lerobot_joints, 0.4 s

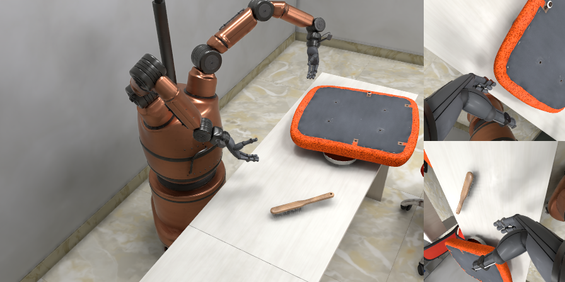R joints 6 38 8 127 138 27 -12, 505 -24 175, 67 74 3, 4 1 -100, 81, tips 12 -7 104, 18 86 105, 3 87 105, -10 87 102. L joints 71 36 9 68 17 80 35, 318 560 193, 35 -89 -30, -4 -33 94, 76, tips 12 5 105, 18 -83 106, 3 -84 106, -10 -84 103. Torso joints 78. Camera 1381 -957 1241, -60 50 -62, 68 73 -7
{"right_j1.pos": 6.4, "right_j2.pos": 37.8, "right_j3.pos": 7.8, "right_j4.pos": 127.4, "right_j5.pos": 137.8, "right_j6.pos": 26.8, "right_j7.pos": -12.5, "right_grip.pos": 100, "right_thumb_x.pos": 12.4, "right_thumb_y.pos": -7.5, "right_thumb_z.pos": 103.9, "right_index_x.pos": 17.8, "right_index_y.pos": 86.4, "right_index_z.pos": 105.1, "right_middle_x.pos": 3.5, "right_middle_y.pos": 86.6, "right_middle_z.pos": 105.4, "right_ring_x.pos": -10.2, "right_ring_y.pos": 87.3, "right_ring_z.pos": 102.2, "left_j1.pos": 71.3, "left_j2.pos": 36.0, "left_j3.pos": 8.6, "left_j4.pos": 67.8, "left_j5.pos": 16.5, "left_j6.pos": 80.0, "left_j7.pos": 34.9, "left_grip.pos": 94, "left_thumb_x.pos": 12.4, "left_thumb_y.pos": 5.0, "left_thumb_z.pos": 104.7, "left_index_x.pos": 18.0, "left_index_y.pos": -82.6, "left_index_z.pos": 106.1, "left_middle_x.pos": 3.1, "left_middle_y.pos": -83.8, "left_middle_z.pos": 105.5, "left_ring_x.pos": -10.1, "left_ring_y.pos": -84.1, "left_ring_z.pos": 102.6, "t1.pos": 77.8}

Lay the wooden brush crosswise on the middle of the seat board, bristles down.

{"right_j1.pos": 16.5, "right_j2.pos": 34.5, "right_j3.pos": 7.5, "right_j4.pos": 125.2, "right_j5.pos": 132.2, "right_j6.pos": 26.0, "right_j7.pos": -7.1, "right_grip.pos": 100, "right_thumb_x.pos": 12.3, "right_thumb_y.pos": -7.5, "right_thumb_z.pos": 103.8, "right_index_x.pos": 17.8, "right_index_y.pos": 86.5, "right_index_z.pos": 105.1, "right_middle_x.pos": 3.3, "right_middle_y.pos": 87.3, "right_middle_z.pos": 105.6, "right_ring_x.pos": -10.1, "right_ring_y.pos": 87.5, "right_ring_z.pos": 102.1, "left_j1.pos": 60.8, "left_j2.pos": 28.3, "left_j3.pos": 9.9, "left_j4.pos": 80.9, "left_j5.pos": 8.4, "left_j6.pos": 69.8, "left_j7.pos": 33.1, "left_grip.pos": 65, "left_thumb_x.pos": 12.5, "left_thumb_y.pos": -6.3, "left_thumb_z.pos": 104.1, "left_index_x.pos": 17.9, "left_index_y.pos": -70.8, "left_index_z.pos": 105.4, "left_middle_x.pos": 3.1, "left_middle_y.pos": -71.1, "left_middle_z.pos": 105.4, "left_ring_x.pos": -10.1, "left_ring_y.pos": -71.1, "left_ring_z.pos": 102.3, "t1.pos": 78.0}
